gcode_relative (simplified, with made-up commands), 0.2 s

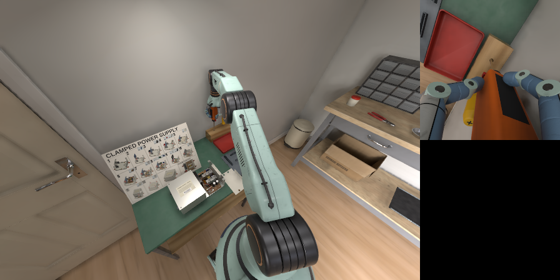R 629 -282 209, 0 0 -100, 100 -2 0, 34, tips 0 -16 145, 25 14 146, -26 14 145. Base. Camera 35 164 769, 56 -39 -73, -57 -82 0

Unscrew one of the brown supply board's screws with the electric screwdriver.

G91 G1 X-22.5 Y15.4 Z21.0 A0.0 B0.0 C0.0 S19.1
